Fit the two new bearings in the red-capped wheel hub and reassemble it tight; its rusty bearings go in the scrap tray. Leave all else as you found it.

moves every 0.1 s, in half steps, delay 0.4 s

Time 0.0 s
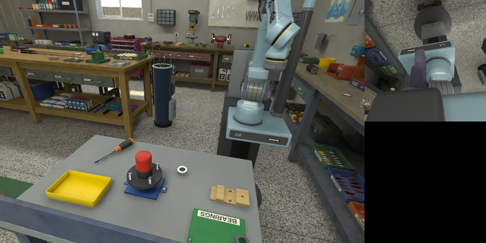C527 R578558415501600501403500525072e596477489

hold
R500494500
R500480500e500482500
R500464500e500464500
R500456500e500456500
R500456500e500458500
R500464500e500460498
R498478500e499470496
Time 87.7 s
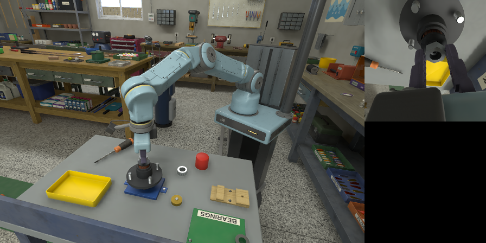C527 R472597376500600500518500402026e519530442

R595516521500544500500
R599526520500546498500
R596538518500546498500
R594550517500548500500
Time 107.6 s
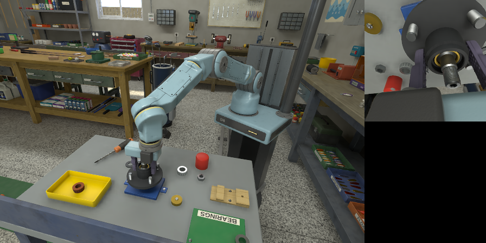C527 R479610371500600500403500524051e528533432

R500426500
R500430500
R501436504
R504446522
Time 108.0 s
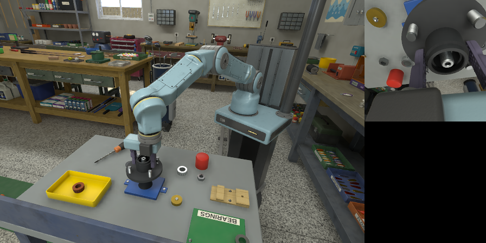C527 R479602371501600500403501525051e529529433

R505462544
R507488568500500502500e505426554
R510510585
R511528591
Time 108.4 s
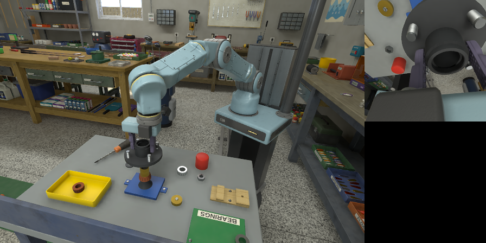C527 R479587372501600500403501525051e531524434

R511542591
R510558584
R509570578
R509580563
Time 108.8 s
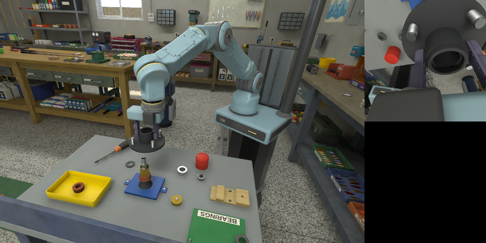C527 R481585385501600500403501524051e532509445

R506588548
R503582530
R501566516
R501542506
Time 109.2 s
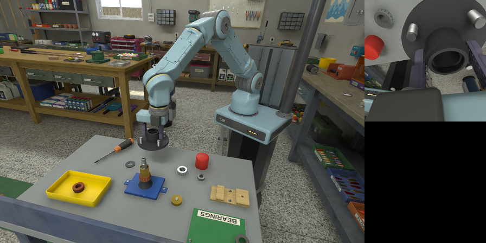C527 R483599404501600500403501524051e530502454

R502522500
R500508498
R500506500500500502514
hold
